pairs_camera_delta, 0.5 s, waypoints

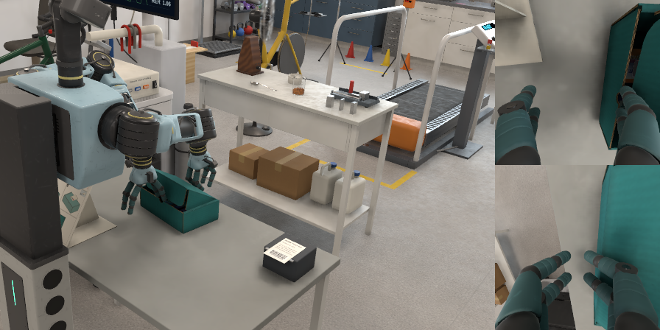R -163 68 1977, 5 85 52, -71 40 -59, 18, tips 18 -17 131, 19 17 131, -19 17 131, -19 -17 131. L -340 121 1803, -4 90 43, 71 -28 65, 112, tips 19 68 130, 19 -66 131, -19 -66 131, -19 68 131. Base. Camera 968, 7 -91 -41

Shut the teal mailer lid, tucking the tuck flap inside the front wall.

R: position x=-1 y=+1 z=+0 rotation rx=+0.1 ry=+0.0 rz=-0.2 grip=+2 index index_x=+0 index_y=+2 index_z=+0 middle middle_x=+0 middle_y=+5 middle_z=+2 ring ring_x=+0 ring_y=+0 ring_z=+0 | L: position x=+8 y=-53 z=-19 rotation rx=-0.1 ry=-0.1 rz=+0.1 thumb thumb_x=-1 thumb_y=+0 thumb_z=+0 index index_x=+0 index_y=+0 index_z=+0 middle middle_x=+0 middle_y=+0 middle_z=+0 ring ring_x=+0 ring_y=+0 ring_z=-1 | base forward=+0 left=+0 turn_left=+0.0
